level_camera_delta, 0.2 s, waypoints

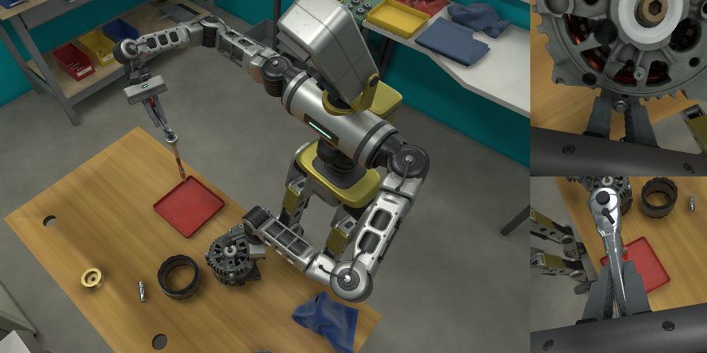R -308 798 762, 35 76 -54, -84 1 -53, 13. L -27 1079 472, -2 100 0, -8 0 100, 14. Base. Camera 1176, 0 82 58, 100 0 0

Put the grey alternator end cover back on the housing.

R500498500500500500487 L500500500500500501486 B500500500
